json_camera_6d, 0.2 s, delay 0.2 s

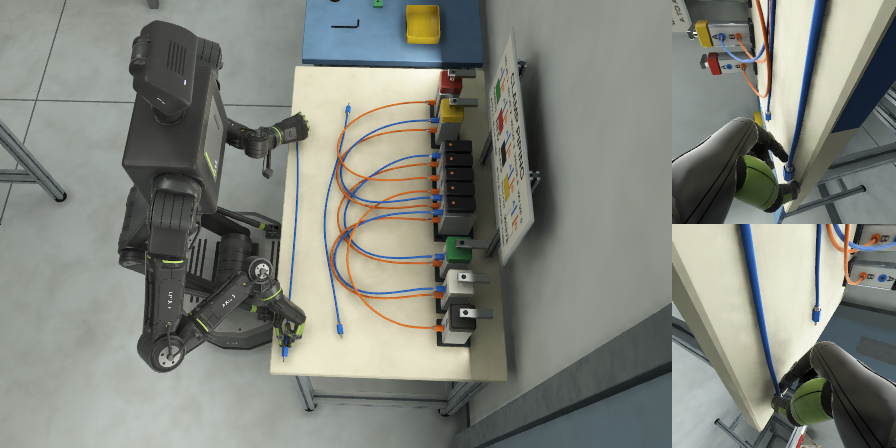R -131 311 1608, -16 96 22, 97 12 19, 0, tips 15 37 125, 16 56 126, 6 44 70, -10 40 62, -21 40 56. L -122 -307 1899, -2 -46 89, -100 7 2, 14, tips 15 -26 125, 15 -67 126, 6 -43 74, -10 -40 66, -21 -39 59. Base. Camera 1607, -1 -42 -91
{"right": {"position": [-0.131, 0.311, 1.608], "rotation": [-0.160, -0.242, 0.957, 0.974, 0.121, 0.193], "gripper": 0.000, "thumb": [0.015, 0.037, 0.125], "index": [0.016, 0.056, 0.126], "middle": [0.006, 0.044, 0.070], "ring": [-0.010, 0.040, 0.062], "little": [-0.021, 0.040, 0.056]}, "left": {"position": [-0.122, -0.307, 1.899], "rotation": [0.069, 0.886, 0.458, -0.998, 0.069, 0.017], "gripper": 0.014, "thumb": [0.015, -0.026, 0.125], "index": [0.015, -0.067, 0.126], "middle": [0.006, -0.043, 0.074], "ring": [-0.010, -0.040, 0.066], "little": [-0.021, -0.039, 0.059]}, "base": [0.000, 0.000, 0.000]}

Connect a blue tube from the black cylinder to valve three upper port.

{"right": {"position": [-0.130, 0.310, 1.605], "rotation": [-0.347, -0.284, 0.894, 0.886, 0.213, 0.412], "gripper": 0.000, "thumb": [0.016, 0.046, 0.122], "index": [0.017, 0.049, 0.124], "middle": [0.006, 0.044, 0.067], "ring": [-0.010, 0.041, 0.060], "little": [-0.021, 0.041, 0.054]}, "left": {"position": [-0.122, -0.307, 1.899], "rotation": [0.068, 0.886, 0.458, -0.998, 0.069, 0.016], "gripper": 0.013, "thumb": [0.016, -0.027, 0.124], "index": [0.015, -0.067, 0.126], "middle": [0.006, -0.043, 0.074], "ring": [-0.010, -0.040, 0.066], "little": [-0.021, -0.039, 0.059]}, "base": [0.000, 0.000, 0.000]}
